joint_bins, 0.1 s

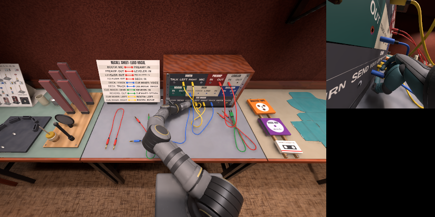R joints 130 -82 127 74 -30 46 154, 633 -22 49, 59 -41 -69, -5 -88 47, 13, tips 14 21 91, 14 58 92, 5 37 63. Torso joints 561. Base. Head 0 49. Camera 18 160 711, 66 0 -75, 0 -100 0

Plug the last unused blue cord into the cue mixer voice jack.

122 132 127 137 128 127 129 42 128 128 128 128 128 128 128 128 128 128 128 128 128 128 128
